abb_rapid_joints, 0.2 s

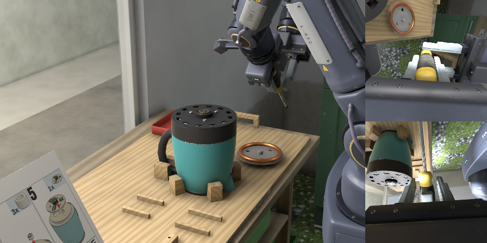R joints -43 16 -54 121 40 60 57, 356 -120 254, 1 66 -75, -100 2 1, 42. L joints -13 28 23 115 24 27 11, 356 -104 267, 0 -70 -71, 0 -71 70, 29. Torso joints 580. Base. Camera -36 1041 652, 45 -81 -38, -88 -48 -2
T_ROB_R: MoveAbsJ [-42.7,15.8,-53.8,121.2,39.8,60.1,57.4], vmax, fine, tool0;
T_ROB_R: g_MoveTo 41.8;
T_ROB_L: MoveAbsJ [-12.8,28.3,22.6,115.3,23.6,26.8,11.5], vmax, fine, tool0;
T_ROB_L: g_MoveTo 28.9;
Set_torso [580.2];
Set_base [0.0,0.0,0.0];

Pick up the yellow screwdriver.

T_ROB_R: MoveAbsJ [-42.7,15.7,-53.8,121.3,39.7,59.9,57.4], vmax, fine, tool0;
T_ROB_R: g_MoveTo 49.9;
T_ROB_L: MoveAbsJ [-12.8,28.3,22.6,115.3,23.6,26.9,11.5], vmax, fine, tool0;
T_ROB_L: g_MoveTo 0.2;
